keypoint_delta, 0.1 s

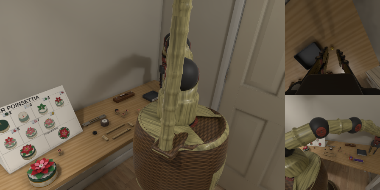R 206 739 1539, 0 100 -1, 97 0 24, 30. Camera 1612, 2 47 88, 100 -4 0

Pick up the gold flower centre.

R499513497507501498494501507
